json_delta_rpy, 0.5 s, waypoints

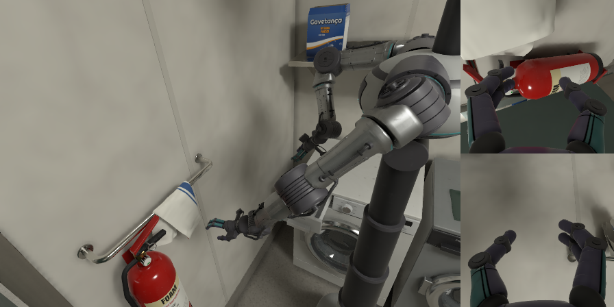R 321 -74 1256, 63 -3 -77, -10 99 -12, 43, tips 0 -27 96, 8 26 97, -8 27 97. L 433 329 1179, 85 22 -48, -47 -13 -88, 45, tips 0 28 96, 8 -28 96, -8 -28 97. Camera 38 680 1803, 53 -65 -54, -82 -56 -13

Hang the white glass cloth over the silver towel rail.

{"right": {"position": {"x": -0.1, "y": 0.1, "z": 0.2}, "thumb": {"thumb_x": 0.0, "thumb_y": -0.8, "thumb_z": -0.1}, "index": {"index_x": 0.0, "index_y": -0.1, "index_z": 0.1}, "middle": {"middle_x": 0.0, "middle_y": -0.1, "middle_z": 0.1}}, "left": {"position": {"x": -68.5, "y": -17.1, "z": 14.0}, "rotation": {"roll": 0.0, "pitch": -0.1, "yaw": 0.0}, "grip": 0.55, "thumb": {"thumb_x": 0.0, "thumb_y": 0.5, "thumb_z": -0.4}, "index": {"index_x": 0.0, "index_y": -0.7, "index_z": -0.3}, "middle": {"middle_x": 0.0, "middle_y": -0.3, "middle_z": 0.0}}}
